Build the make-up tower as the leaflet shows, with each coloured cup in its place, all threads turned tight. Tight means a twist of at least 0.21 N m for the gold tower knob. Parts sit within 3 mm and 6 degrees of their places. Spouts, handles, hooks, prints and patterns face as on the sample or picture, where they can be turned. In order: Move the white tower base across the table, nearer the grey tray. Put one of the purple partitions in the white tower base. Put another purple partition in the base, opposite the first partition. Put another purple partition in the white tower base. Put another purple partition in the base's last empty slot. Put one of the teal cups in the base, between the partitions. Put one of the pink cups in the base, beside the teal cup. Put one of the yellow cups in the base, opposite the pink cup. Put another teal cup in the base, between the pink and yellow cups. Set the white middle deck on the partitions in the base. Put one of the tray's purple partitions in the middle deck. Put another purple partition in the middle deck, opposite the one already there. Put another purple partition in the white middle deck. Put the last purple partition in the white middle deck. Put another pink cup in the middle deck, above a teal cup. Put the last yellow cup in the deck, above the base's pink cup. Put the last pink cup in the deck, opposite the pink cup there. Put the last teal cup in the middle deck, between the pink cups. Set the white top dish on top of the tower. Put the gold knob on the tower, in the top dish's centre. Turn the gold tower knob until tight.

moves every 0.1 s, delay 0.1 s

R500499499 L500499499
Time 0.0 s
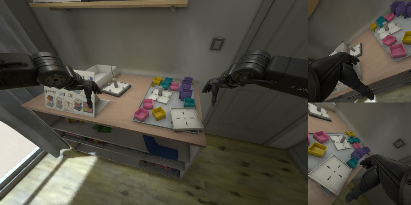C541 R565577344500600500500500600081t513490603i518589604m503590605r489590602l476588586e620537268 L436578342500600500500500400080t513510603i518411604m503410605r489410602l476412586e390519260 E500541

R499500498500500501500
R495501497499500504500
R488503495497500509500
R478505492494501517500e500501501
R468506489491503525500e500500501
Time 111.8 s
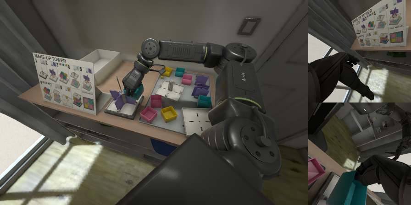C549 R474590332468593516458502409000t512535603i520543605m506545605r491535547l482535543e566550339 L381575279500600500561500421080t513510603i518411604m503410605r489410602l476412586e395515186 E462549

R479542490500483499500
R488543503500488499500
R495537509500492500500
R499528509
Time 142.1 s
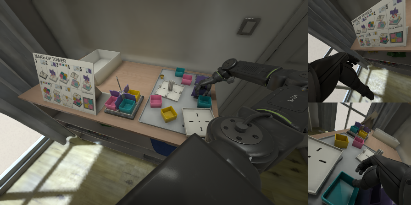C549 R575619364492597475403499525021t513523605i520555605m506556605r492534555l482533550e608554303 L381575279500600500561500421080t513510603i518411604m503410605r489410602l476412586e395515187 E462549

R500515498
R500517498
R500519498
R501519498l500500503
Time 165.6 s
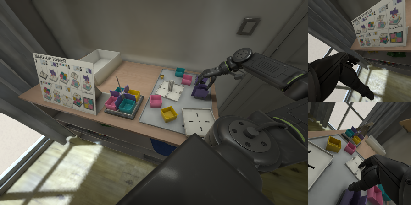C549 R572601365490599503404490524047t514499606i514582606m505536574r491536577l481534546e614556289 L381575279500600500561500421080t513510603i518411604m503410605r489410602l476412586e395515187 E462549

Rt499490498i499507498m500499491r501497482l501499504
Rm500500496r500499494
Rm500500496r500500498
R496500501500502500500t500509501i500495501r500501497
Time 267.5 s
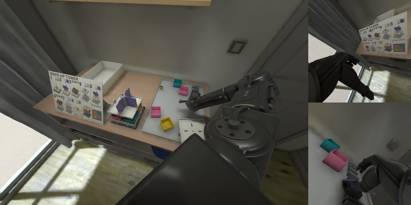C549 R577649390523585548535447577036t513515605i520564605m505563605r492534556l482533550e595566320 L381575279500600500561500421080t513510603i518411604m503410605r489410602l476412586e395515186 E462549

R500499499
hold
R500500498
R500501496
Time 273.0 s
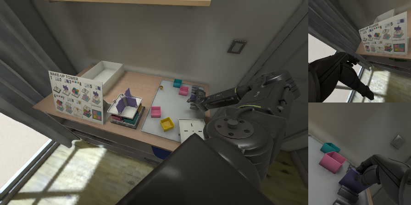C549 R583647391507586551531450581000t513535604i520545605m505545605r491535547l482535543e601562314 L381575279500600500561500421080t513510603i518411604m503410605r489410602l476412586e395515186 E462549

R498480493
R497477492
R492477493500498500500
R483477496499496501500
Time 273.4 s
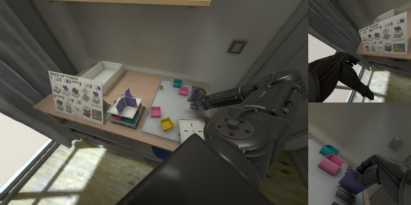C549 R582642389507586551531450581000t513535604i520545605m505545605r491535547l482535543e604558310 L381575279500600500561500421080t513510603i518411604m503410605r489410602l476412586e395515186 E462549

R468477501497492501500
R454476505496488501500
R442475508496485501500
R436473509496484501500
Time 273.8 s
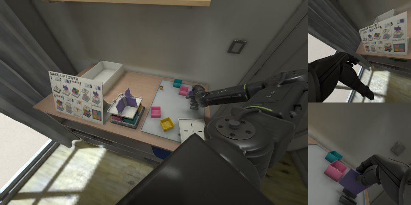C549 R571634390502588548524453585000t513535604i520545605m505545605r491535547l482535543e605557309 L381575279500600500561500421080t513510603i518411604m503410605r489410602l476412586e395515187 E462549

R433472510496484501500
R433471510496485501500
R432470509496486502500
R433470508496487502500
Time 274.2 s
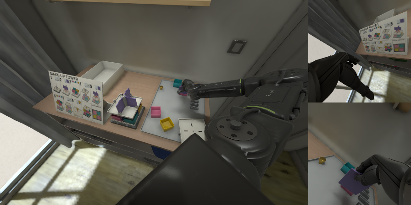C549 R549626393493590543509457590000t513535604i520545605m505545605r491535547l482535543e601559314 L381575279500600500561500421080t513510603i518411604m503410605r489410602l476412586e395515187 E462549

R433469508495488502500
R433468507495489501500
R433467505495490501500
R433467504496490501500
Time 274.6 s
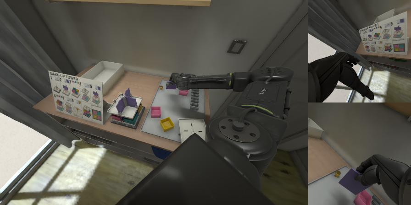C549 R528616396486592537498462593000t513535604i520545605m505545605r491535547l482535543e594561321 L381575279500600500561500421080t513510603i518411604m503410605r489410602l476412586e395515186 E462549

R434466502496491501500
R434466500495492501500e463499529
R434466497495494501500t506538472m498478484r500501500
R434465495495495501500
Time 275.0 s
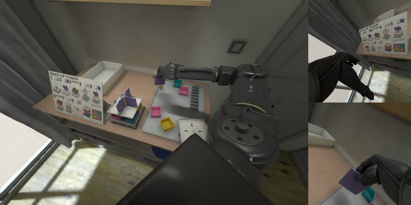C549 R506606397482594530489468594000t513535604i520545605m505545605r491535547l482535543e583562330 L381575279500600500561500421080t513510603i518411604m503410605r489410602l476412586e395515186 E462549

R434466491495496500500
R434467488495497500500
R434469483495500500500
R434472478496502500500e439488520
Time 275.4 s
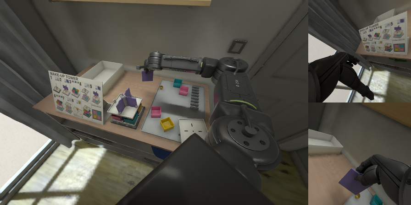C549 R485596395481595524486473595000t513535603i520545605m505545605r491536547l482535543e567560339 L381575279500600500561500421080t513510603i518411604m503410605r489410602l476412586e396515186 E462549

R435477472495505500500e435480515
R437481466496508499500e434469510
R439487459495511499500e430455503
R443493454496514499500e426441494
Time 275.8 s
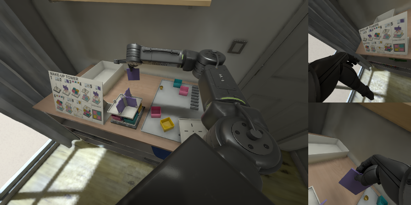C549 R463589386483597519491479597000t513535603i520545605m505545605r491536547l482535543e546552343 L381575279500600500561500421080t513510603i518411604m503410605r489410602l476412586e396515186 E462549

R451500452497518500500e425436484
R461505453498519500500e427439475
R472508459498518500500e436452472
R481508468499516500500e449467474
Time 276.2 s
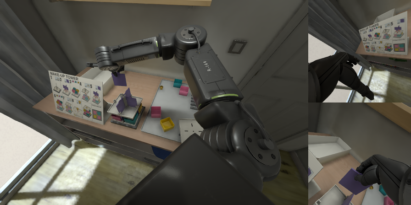C549 R447590371486597518509483598000t513535603i520545605m505545605r491536547l482535543e524532337 L381575279500600500561500421080t513510603i518411604m503410605r489410602l476412586e396515186 E462549

R489508476499512500500e463480480
R493507484499509500500e474489485
R497504490e484494491
hold
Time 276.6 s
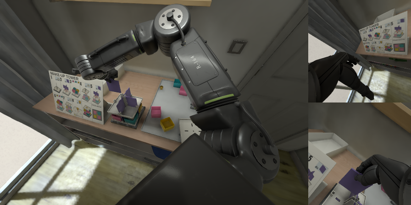C549 R443592363489598519522484596000t513535603i520545605m505545605r491536547l482535543e514527331 L381575279500600500561500421080t513510603i518411604m503410605r489410602l476412586e396515186 E462549

Rt505538473m498477484
hold
hold
hold
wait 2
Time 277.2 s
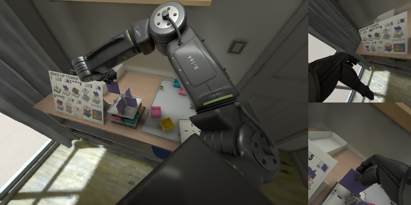C549 R443593362489598519523484596000t513535604i520545605m505544605r491536547l482535543e513526331 L381575279500600500561500421080t513510603i518411604m503410605r489410602l476412586e396515186 E462549

R503499500
hold
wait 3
R501501499501501498500e492499496
R500502499502503496500e486497492
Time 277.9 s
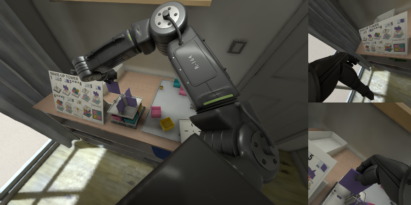C549 R443593362489598519523484596000t513535604i520545605m505544605r491536547l482535543e513526331 L381575279500600500561500421080t513510603i518411604m503410605r489410602l476412586e396515186 E462549

R500503499502503495500e482496489
R500503499502503495500
R501504499502502497500e487498492
R501506500
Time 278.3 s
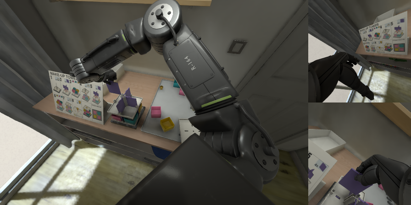C549 R443594362495598521525481595000t513535604i520545605m505544605r491536547l482535543e509525328 L381575279500600500561500421080t513510603i518411604m503410605r489410602l476412586e396515186 E462549

R502507500
R502508500
R502508500
R502507499
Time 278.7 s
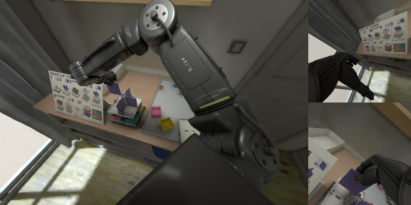C549 R443596362496597522526480594000t513535604i520545605m505544605r491536547l482535543e507526328 L381575279500600500561500421080t513510603i518411604m503410605r489410602l476412586e396515186 E462549

hold
R501502499
hold
hold
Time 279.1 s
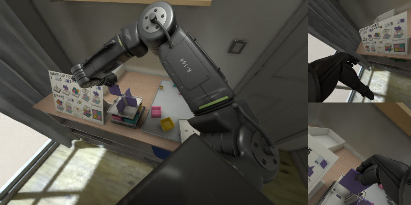C549 R443598362496597522526480594000t513535604i520545605m505544605r491536547l482535543e507526328 L381575279500600500561500421080t513510603i518411604m503410605r489410602l476412586e396515186 E462549

R502499500
hold
hold
R503507500
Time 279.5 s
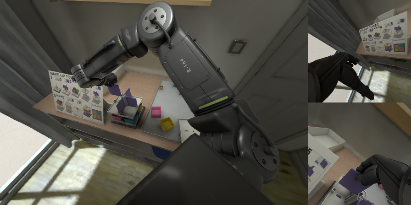C549 R443598362496597522526480594000t513535604i520545605m505544605r491536547l482535543e507526328 L381575279500600500561500421080t513510603i518411604m503410605r489410602l476412586e396515186 E462549

R505515499500501500500
R505522499
R504524499
R503522499
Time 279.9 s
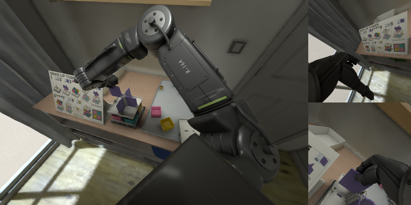C549 R443603362496597522527480594000t513535604i520545605m505544605r491536547l482535543e506529329 L381575279500600500561500421080t513510603i518411604m503410605r489410602l476412586e396515186 E462549

R502520499t505538474i494476485m498477483
R502516499
R502513500e495507500
R502509500
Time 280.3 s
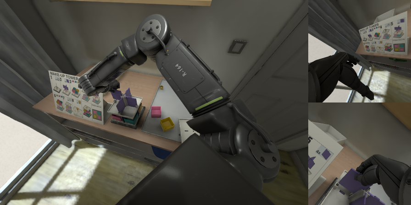C549 R444609362496597522527480594000t513535604i520545605m505544605r491536547l482535543e505533329 L381575279500600500561500421080t513510603i518411604m503410605r489410602l476412586e396515186 E462549

R502507500
R501506499
R501506499
R501508500
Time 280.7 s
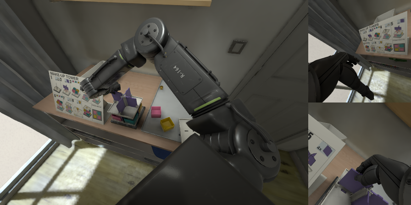C549 R444612362496597522527480594000t513535604i520545605m505544605r491536547l482535543e504534329 L381575279500600500561500421080t513510603i518411604m503410605r489410602l476412586e396515186 E462549

R502511500
R501513500
R501512500
R501509500
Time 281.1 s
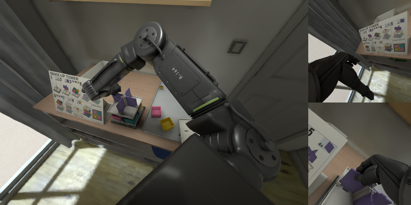C549 R444615362496597522527480594000t513535604i520545605m505544605r491536547l482535543e503537330 L381575279500600500561500421080t513510603i518411604m503410605r489410602l476412586e396515186 E462549

hold
hold
hold
hold
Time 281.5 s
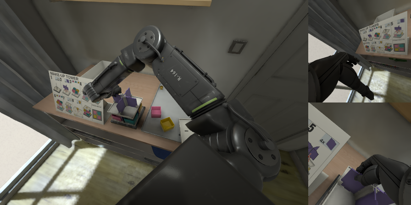C549 R444617362496597522527480594000t513535604i520545605m505544605r491536547l482535543e503538330 L381575279500600500561500421080t513510603i518411604m503410605r489410602l476412586e396515186 E462549

R502500499t501522490i497487494m499487493
Rt499500500i500499500m500499500
Rt500499500i500501500m500501500
R502499500t500499500i500502500m500502500
Rt500499499i500502499m500502499
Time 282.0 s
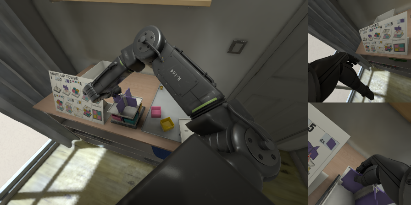C549 R444617362496597522527480594002t513532604i520546605m505546606r491536547l482535543e503538330 L381575279500600500561500421080t513510603i518411604m503410605r489410602l476412586e396515186 E462549

R501497500t500498499i500503499m500502499
R501491500t500492500i500509500m500508500r500498502l500500502
R501483500t500491500m500508500r500498503l500499503
R502474500499498500500t500493501i500506501r500498506l500499505e507483498
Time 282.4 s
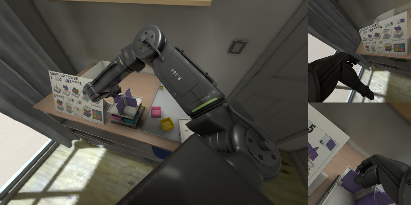C549 R444615362496597522527480594015t513526604i520554605m505553605r491535549l482534544e503536330 L381575279500600500561500421080t513510603i518411604m503410605r489410602l476412586e396515186 E462549

R503465501499496500500m500503500
R504453506498492500500
R505445511498488501500r500500502l500500501
R507444519497483501500r500500502l500500501e539472505
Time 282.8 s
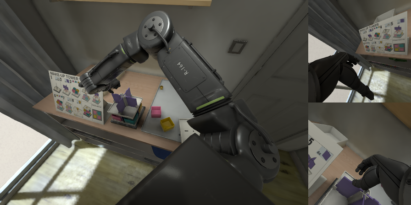C549 R444602364495598520520481596021t513522605i520556606m505555605r491534554l482534548e510528330 L381575279500600500561500421080t513510603i518411604m503410605r489410602l476412586e396515186 E462549

R509450524496479501500e542478507
R510461528495477501500e543490510
R510472529495476500500l501500501e544506516
R511483529495476500500e542520520
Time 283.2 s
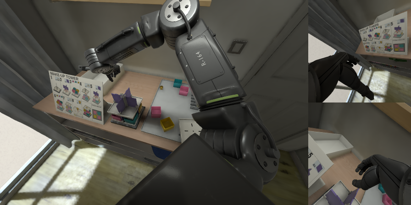C549 R446588372490599513496487599021t513522605i520556606m505555605r491534555l482534549e523523333 L381575279500600500561500421080t513510603i518411604m503410605r489410602l476412586e396515186 E462549

R512490529495475500500e539525519
R514497527496475500500l500499501e534521514
R515501524496475500500
R516506519497475500500
